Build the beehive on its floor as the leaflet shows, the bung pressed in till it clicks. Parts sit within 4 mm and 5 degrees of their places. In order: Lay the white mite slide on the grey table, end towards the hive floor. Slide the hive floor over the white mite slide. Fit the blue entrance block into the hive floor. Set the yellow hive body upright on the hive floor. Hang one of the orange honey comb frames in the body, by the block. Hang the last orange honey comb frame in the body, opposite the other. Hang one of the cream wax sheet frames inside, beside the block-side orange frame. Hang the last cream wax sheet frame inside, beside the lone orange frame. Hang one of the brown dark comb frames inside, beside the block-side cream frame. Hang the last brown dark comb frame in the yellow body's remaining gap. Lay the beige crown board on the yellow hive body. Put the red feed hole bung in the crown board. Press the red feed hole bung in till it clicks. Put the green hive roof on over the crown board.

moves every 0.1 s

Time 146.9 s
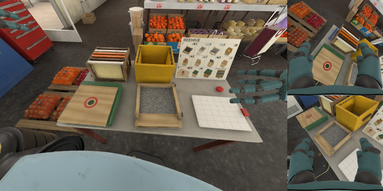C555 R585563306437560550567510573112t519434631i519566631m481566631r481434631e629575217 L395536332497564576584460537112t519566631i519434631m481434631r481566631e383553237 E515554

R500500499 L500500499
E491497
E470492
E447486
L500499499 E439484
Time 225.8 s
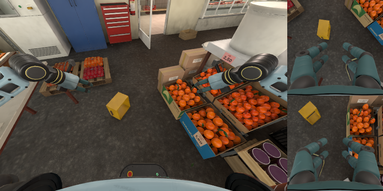C551 R581593343482586548594500535035t519474631i519526631m481526631r481474631e632555246 L427593341517586549594500467035t518526631i519474631m481474631r481526631e380562249 E500550

B549499552
B545498549
B541498545
B538499540
B534499535
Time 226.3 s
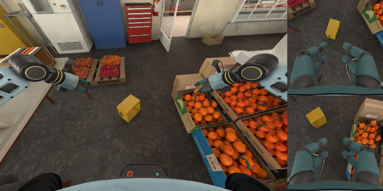C551 R581593343482586548594500535035t519474631i519526631m481526631r481474631e632555247 L427593340517586549594500467035t518526631i519474631m481474631r481526631e379562249 E500550

B529498531
B524498527
B520499522
B516499517
B511499511
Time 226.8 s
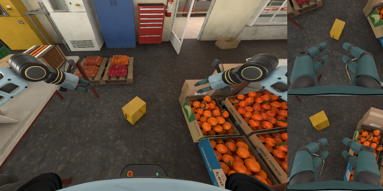C551 R582593342482586548594500535035t519474631i519526631m481526631r481474631e632555250 L427593340517586549594500467035t518526631i519474631m481474631r481526631e380562249 E500550

B506500506
B503499503
B504497505
B509493509
B516488515
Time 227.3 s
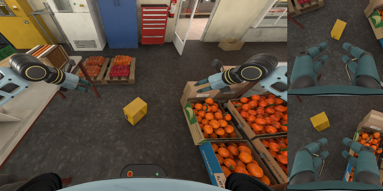C551 R582593343482585549594500535035t519474631i519526631m481526631r481474631e632555251 L427593341517585549594500467035t518526631i519474631m481474631r481526631e380562251 E500550

B522484521
B528480526
B533477530
B537474535
B542471539
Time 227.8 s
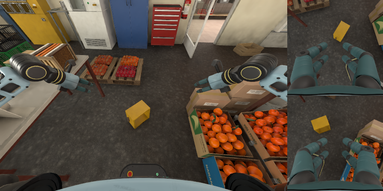C551 R582593343482586548594500535035t519474631i519526631m481526631r481474631e631555248 L427593341517586549594500467035t518526631i519474631m481474631r481526631e378562250 E500550

B546468542
B549466546
B552465549
B555463551
B558461553
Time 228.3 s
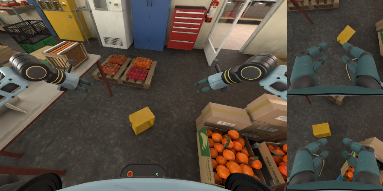C551 R582593343482586548594500535035t519474631i519526631m481526631r481474631e630555247 L427593341517586549594500467035t518526631i519474631m481474631r481526631e378562249 E500550

B559460554
B559460555
B559460555
B560461555
B559461554
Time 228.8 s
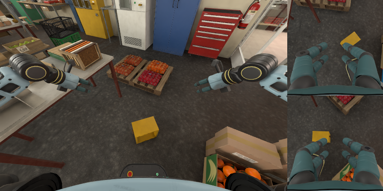C551 R581593343482586548594500535035t519474631i519526631m481526631r481474631e630555246 L427593341517586549594500467035t518526631i519474631m481474631r481526631e377562249 E500550

B557462552
B554463550
B551465548
B548467545
B545469541
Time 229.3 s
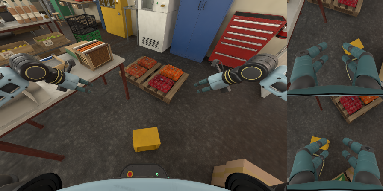C551 R581593343482586548594500535035t519474631i519526631m481526631r481474631e630555247 L427593341517586549594500467035t518526631i519474631m481474631r481526631e378562249 E500550

B540472538
B535475534
B531479529
B526482524
B520485519
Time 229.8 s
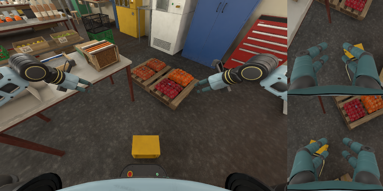C551 R581593342482586548594500535035t519474631i519526631m481526631r481474631e631555249 L427593340517586548594500467035t518526631i519474631m481474631r481526631e379562248 E500550

B514489513
B509494508
hold
hold
hold
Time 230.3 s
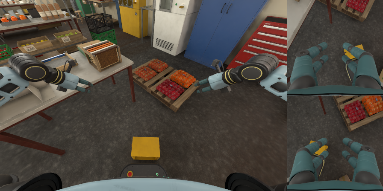C551 R581593342482586548594500535035t519474631i519526631m481526631r481474631e632555251 L427593340517586549594500467035t518526631i519474631m481474631r481526631e379562249 E500550

hold
hold
hold
hold
hold
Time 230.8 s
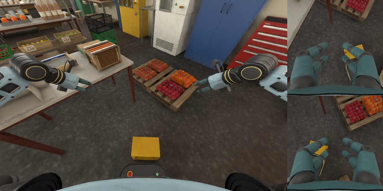C551 R581593343482586548594500535035t519474631i519526631m481526631r481474631e632555251 L427593341517586549594500467035t518526631i519474631m481474631r481526631e379562249 E500550

hold
R500501499 L500502499
R500505499e500505501 L500505499e500506501
R500509499e500510501 L500509499e500511501
R500513499e500515501 L500513499e500516501
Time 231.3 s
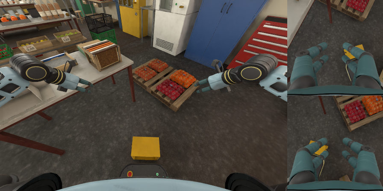C551 R581593343482586548594500535035t519474631i519526631m481526631r481474631e632554251 L427593341517586549594500467035t518526631i519474631m481474631r481526631e379561249 E500550

R500517499e500519501 L500517499e500520501
R500522499e500523501 L500521499e500523501
R500526499e500527501 L500525499e500528501
R500529499e500531501 L500529499e501532501
R500533499e500532501 L500533499e500533500
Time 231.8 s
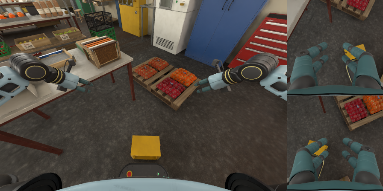C551 R582593343482586548594500535035t519474631i519526631m481526631r481474631e632553251 L427593341517586549594500467035t518526631i519474631m481474631r481526631e379560249 E500550

R500537499e500533500 L500537499e500532500
R500536499e500532501 L500536499e500532500
R500534499e500532501 L500534499e500532500
R500532499e500531501 L500532499e500532500
R500531499e500531501 L500531499e500531501
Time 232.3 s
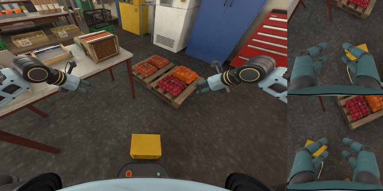C551 R581595343482586548594500535035t519474631i519526631m481526631r481474631e632555251 L427595341517586549594500467035t518526631i519474631m481474631r481526631e379562249 E500550

R500530499e500531501 L500530499e500531501
R500530499e500531501 L500530499e500532501
R500530499e500531501 L500530499e500532501
R500530499e500531501 L500530499e500532501
R500531499e500532501 L500531499e500532501
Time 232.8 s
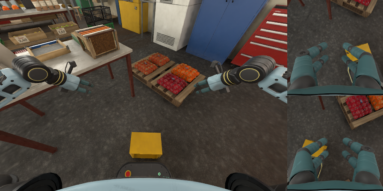C551 R581595343482586548594500535035t519474631i519526631m481526631r481474631e632554251 L427595341517586549594500467035t518526631i519474631m481474631r481526631e379560249 E500550

R500531499e500532501 L500531499e500532501
R500531499e500532501 L500531499e500532500
R500530499e500531501 L500530499e500532501
R500530499e500531501 L500530499e500532501
R500530499e500531501 L500530499e500532501
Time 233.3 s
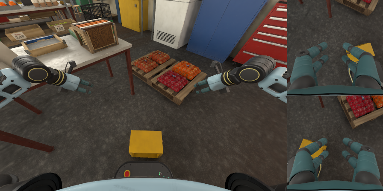C551 R581595343482586548594500535035t519474631i519526631m481526631r481474631e632554251 L427595341517586549594500467035t518526631i519474631m481474631r481526631e379560249 E500550

R500531499e500532501 L500531499e500533501
R500530499e500531501 L500530499e500533501
R500530499e500531501 L500530499e500532501
R500530499e500531501 L500530499e500532501
R500532499e500532501 L500532499e500532500
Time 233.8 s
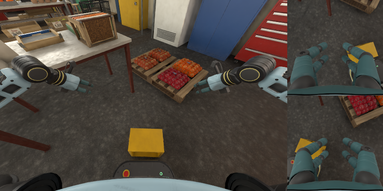C551 R581594343482586548594500535035t519474631i519526631m481526631r481474631e632555251 L427594341517586549594500467035t518526631i519474631m481474631r481526631e379562249 E500550

R500531499e500532501 L500531499e500532500
R500530500e500532501 L500530499e500532501
R500530500e500531501 L500530499e500532501
R500531499e500531501 L500531499e500532501
R500531499e500531500 L500531499e500532501
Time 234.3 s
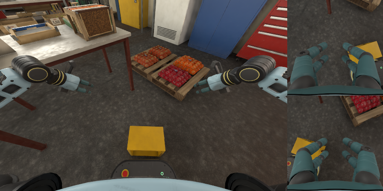C551 R581595343482586548594500535035t519474631i519526631m481526631r481474631e632554252 L427595341517586549594500467035t518526631i519474631m481474631r481526631e379560249 E500550

R500530499e500532501 L500530499e500532501
R500530499e500532501 L500530499e500532501
R500531499e500532501 L500531500e500532501
R500531499e500531501 L500531500e500532501
R500530500e500531501 L500530500e500532501
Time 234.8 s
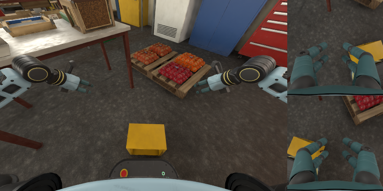C551 R581595343482586548594500535035t519474631i519526631m481526631r481474631e632554252 L427595341517586549594500467035t518526631i519474631m481474631r481526631e379560249 E500550

R500528500e500531501 L500528499e500532501
R500525499e500531501 L500525499e501532501
R500521499e500527501 L500521499e501528502
R500517499e500521501 L500517499e500522501
R500512500e500514501 L500513499e500515501
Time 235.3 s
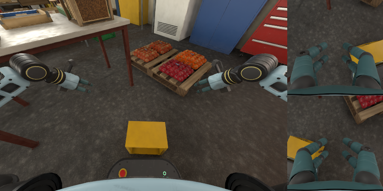C551 R582593343482586548594500535035t519474631i519526631m481526631r481474631e632555252 L427593341517586549594500467035t518526631i519474631m481474631r481526631e380561250 E500550

R500508500e500509501 L500508499e500509500
hold
hold
R500501499
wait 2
R500501499 L500501500
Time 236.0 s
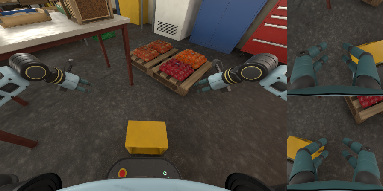C551 R581593343482586548594500535035t519474631i519526631m481526631r481474631e632555252 L427593341517586549594500467035t518526631i519474631m481474631r481526631e379562250 E500550

R500504499e500504501 L500504500e500505501
R500509500e500510501 L499510500e500511500
R500515500e500517501 L499516499e500517500
R500522500e500523501 L500522499e500523500
R500528499e500527500 L500527499e500528500
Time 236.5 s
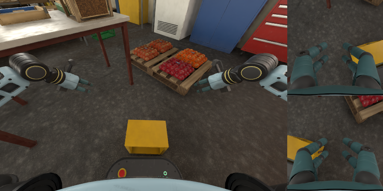C551 R582593343482586548594500535035t519474631i519526631m481526631r481474631e632556252 L427593341517586549594500467035t518526631i519474631m481474631r481526631e379563250 E500550

R500533499e500530500 L500533500e500530500
R500536499e500531500 L500536500e500531499
R500534499e500531500 L500534499e500530499
R500531499e500530500 L500531499e500530500
R500529499e500530501 L500529499e500530500
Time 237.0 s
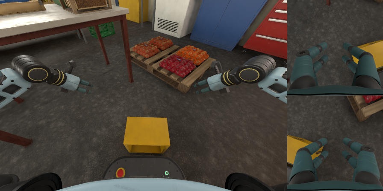C551 R581595343482586548594500535035t519474631i519526631m481526631r481474631e632555252 L427595341517586549594500467035t518526631i519474631m481474631r481526631e379562249 E500550

R500529500e500530501 L500529499e500531501
R500530500e500530501 L500530499e500531501
R500530500e500531501 L500530499e500532501
R500530499e500531501 L500530500e500532501
R500530499e500531500 L500530500e500532501
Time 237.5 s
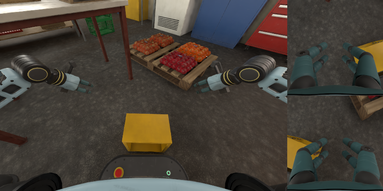C551 R582595343482586548594500535035t519474631i519526631m481526631r481474631e632555252 L427595341517586549594500467035t518526631i519474631m481474631r481526631e379562249 E500550

R500531499e500531500 L500531500e500532501
R500530500e500532501 L500531499e500532500
R500531500e500532501 L500531499e500532500
R500531500e500532501 L500531499e500531500
R500531499e500531500 L500531500e500531500
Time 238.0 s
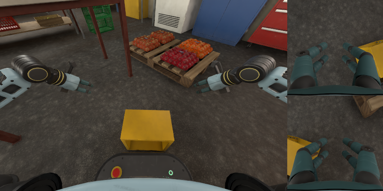C551 R582595343482586548594500535035t519474631i519526631m481526631r481474631e632555252 L427595341517586549594500467035t518526631i519474631m481474631r481526631e379562249 E500550

R500529499e500530500 L500529500e500531501
R500529499e500530500 L500529500e500531501
R500528500e500531501 L500528499e500531501
R500526500e500531501 L500526499e500532501
R500521500e500528501 L500521499e500528502
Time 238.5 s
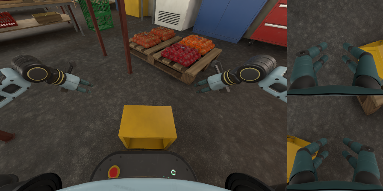C551 R582594343482586548594500535035t519474631i519526631m481526631r481474631e632555252 L427594341517586549594500467035t518526631i519474631m481474631r481526631e379562249 E500550

R500515500e500520501 L500515500e501521502
hold
R500504499 L500504500
R500502499
hold
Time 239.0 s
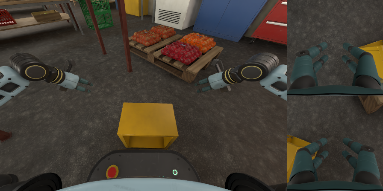C551 R582593343482586548594500535035t519474631i519526631m481526631r481474631e632555252 L427593341517586549594500467035t518526631i519474631m481474631r481526631e380562250 E500550

hold
hold
R496501499501497502500t500501500i500497500m500497500r500503500 L504501498501503498500i500501500m500501500r500499500
R492502498503494504500t500507499i500489498m500490498r500511498 L509502497503506496500
R486504496505490507500t500503500i500495499m500495499r500505499 L516503496505510493500
R482505494507487510500t500499500i500502500m500502500r500498500 L521505495507514490500
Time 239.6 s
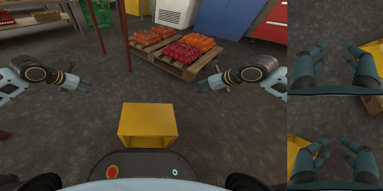C551 R579593342476584549592502540025t519478630i519519630m481520630r481480630e632555250 L429593340523584550592497462035t518526631i519475631m481475631r481525631e379561248 E500550

R479506493509484512500m500505501 L524505494508516488500
R477506493510483513500 L526506493509518486500
R477507493510482514500 L527506493509518486500
R477508493510482514500 L527507493510518486500
R478510492510482514500 L526509493510518486500
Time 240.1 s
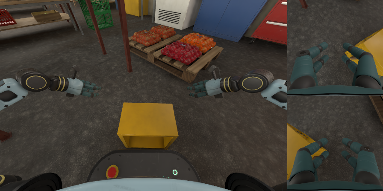C551 R571596340454573550580510559033t519475631i519524631m481524631r481475631e633555245 L439595338545573550581489443034t518526631i519475631m481475631r481525631e378556243 E500550

R479511492510482514500 L525511493510518486500
R480514491510483514500 L523514492509518486500
R482517490510483514500 L522516491509518486500
R484520489510483514500 L521519490510518486500
R486524488510482514500 L520523490510518486500
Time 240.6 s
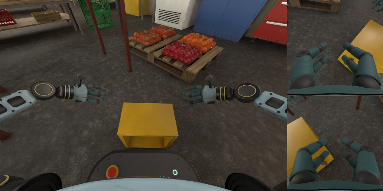C551 R561602336427553543559515580033t519475631i519525631m481524631r481475631e633556244 L450601335572554543559484421034t518526631i519475631m481475631r481525631e378558243 E500550

R488528487510482514500 L518527489510518486500
R490531486510483513500 L516529488510518487500
R493528487509486511500e497517512 L512527488508514489500e505524505
R497523489507490508500e497519507 L508522490506511492500e506525505
R499519491505492506500e497521503 L505518492505508494500
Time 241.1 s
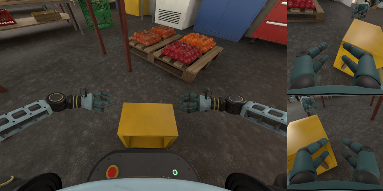C551 R557612331413537532539514591033t519475631i519525631m481524631r481475631e632561249 L456611331587538532540486409034t518526631i519475631m481475631r481525631e380569246 E500550

R501518492504494505500e497521501 L503517493504507495500
R501518492504494505500e497519500 L502516493504506496500
R502521490504494505500e496521501 L502520492504507495500
R504531486505491507500e493529502 L502531489505510493500
R506542482506489508500e488542501 L501542485506513491500e519546501
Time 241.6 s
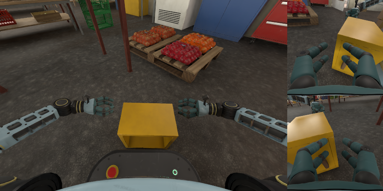C551 R558620327407527524528510596033t519475631i519525631m481524631r481475631e630570249 L458619327593528524528489405034t518526631i519475631m481475631r481525631e382577247 E500550

R508550479507487510500e482553500 L500551481507514490500e527555499
R509553478507487510500e475559499 L499555480507514490500
R509555478507487510500e469561501 L499557479507514490500
R509553478506488509500e465557504 L499554480507514490500
R507546480505489508500e465548507 L500546483506512492500
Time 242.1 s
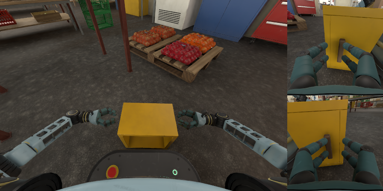C551 R561640319401512509509503600034t519475631i519525631m481525631r481475631e621592250 L458640319599513507508496400034t518526631i519475631m481475631r481525631e394597249 E500550

R504535484504491506500e470536508 L500535486505510494500
R502522490 L500521492
L500511496
hold
L500501499
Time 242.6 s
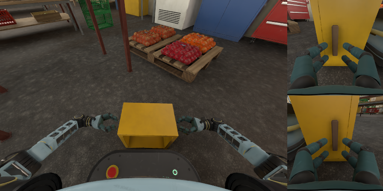C551 R563650314400507502502500600034t519475631i519525631m481525631r481475631e613601252 L458649316600508499499501400034t518526631i519475631m481475631r481525631e400603253 E500550

L500500500500500500500
hold
L500499500
hold
hold
R499499500
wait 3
R491499500 L509499500
R483498500 L517499500
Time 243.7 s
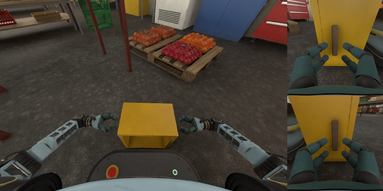C551 R562650314400507502502500600034t519475631i519525631m481525631r481475631e613601252 L458649316600508499499500400034t518526631i519475631m481475631r481525631e400603253 E500550

R476498500 L524498499
R475498500 L525498499
R476498501 L523498499
R479499501t500504500i500496500m500496500r500504500 L520499499t500495500i500505500m500505500r500496500
R482499500 L517500500
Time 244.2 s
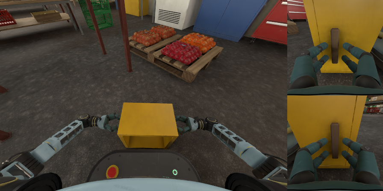C551 R553649314400507501501500600032t519476631i519524631m481524631r481476631e612603250 L467649316600508499499500400033t518525631i519476631m481476631r481524631e402605252 E500550

R485500500i500496500m500496500 L515500499t500495500m500505500r500496500
R489499500t500504500i500496500m500496500r500504500 L511499500t500495500i500505500m500505500r500496500
Rt500504500i500496500m500496500r500504500 Lt500495500i500504500m500505500r500496500
Ri500496500m500496500 L503499500500501500500t500495500i500504500m500505500r500496500
Rt500504500i500496500m500496500r500504500 Lt500495500i500504500m500505500r500496500
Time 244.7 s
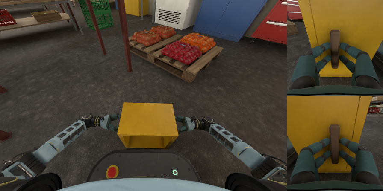C551 R549649315400507502502500600021t519482631i519519631m481518631r481482631e611603250 L471649316600507499499500400019t518517631i519482631m481483631r481518631e403606252 E500550

Rt500504500i500496500m500496500r500504500 Lt500495500i500500501m500500499r500496500
Rt500499500i500496500m500496500r500499500 Lt501500500r500496501
Ri500496500m500501500 Lt500492497i500512496m500514495r500490497
Rt500507497i500490496m500489496r500511496 L502500500t500477488i500534481m500536480r500469482
R499500499t500523490i500469483m500468482r500533483 Lt500466477i500548461m500548461r500454462
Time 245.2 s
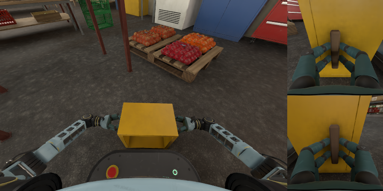C551 R549649315400507502502500600016t519483630i519515630m481515631r481483630e611603250 L471649316600507498498500400014t518515631i519485631m481485630r481515631e403606252 E500550

Rt500534479i500455463m500454463r500547464 Lt500463474i500549455m500549455r500452455
Rt500536476i500452457m500452456r500549457 Li500548456r500453456
L500500499500500500500t500465475
Rt500534477i500453457
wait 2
R500498500 L501498500
R500495500e500494502 L501495500e500494502
R500491500e500490502 L501491500e500490502
